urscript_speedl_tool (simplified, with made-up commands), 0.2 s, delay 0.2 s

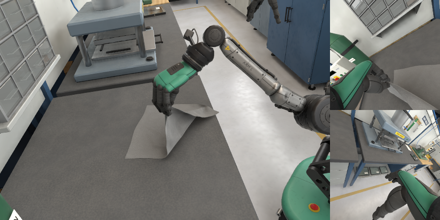R 344 326 1031, 0 100 0, -76 0 65, 96, tips 15 -12 123, 21 106 124, 4 106 125, -13 107 122, -28 104 102. L -53 387 584, -20 98 -3, 93 20 32, 0, tips 15 -39 125, 22 -51 126, 4 -50 126, -13 -47 122, -28 -49 109. Camera 706, -8 56 82, 99 14 0

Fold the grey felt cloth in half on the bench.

right: speedl(in_tool([0.000, 0.000, 0.000, 0.00, 0.00, 0.00]), a=5)
right: rq_move(0)
right: set_thumb([0.000, 0.000, 0.000])
right: set_index([0.000, 0.000, 0.000])
right: set_middle([0.000, 0.000, 0.000])
right: set_ring([0.000, 0.000, 0.000])
right: set_little([0.000, 0.000, 0.000])
left: speedl(in_tool([0.003, 0.001, 0.004, 0.00, 0.00, 0.00]), a=5)
left: rq_move(255)
left: set_thumb([0.000, 0.000, 0.000])
left: set_index([0.000, 0.000, 0.000])
left: set_middle([0.000, 0.000, 0.000])
left: set_ring([0.000, 0.000, 0.000])
left: set_little([0.000, 0.000, 0.000])
